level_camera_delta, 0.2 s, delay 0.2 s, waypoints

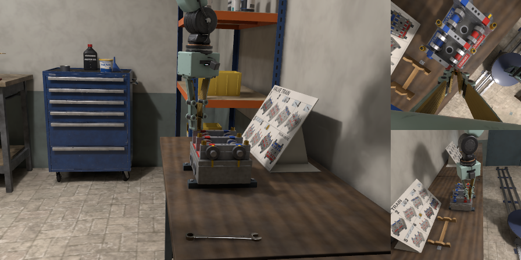R 12 261 1201, 0 100 0, -80 0 -60, 12. Base. Camera 427, 1 23 97, 100 -3 0

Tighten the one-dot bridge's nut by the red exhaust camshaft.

R500502500500530500488 B500500500
